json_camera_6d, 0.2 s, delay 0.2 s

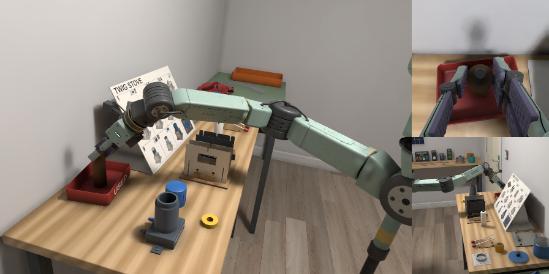R -295 41 802, -74 52 43, 25 -38 89, 35. Camera 514, 10 -90 -41
{"arm": {"position": [-0.295, 0.041, 0.802], "rotation": [-0.628, -0.765, -0.144, 0.255, -0.376, 0.891], "gripper": 0.035}}

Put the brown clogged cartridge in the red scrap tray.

{"arm": {"position": [-0.295, 0.042, 0.802], "rotation": [-0.630, -0.763, -0.142, 0.254, -0.376, 0.891], "gripper": 0.057}}
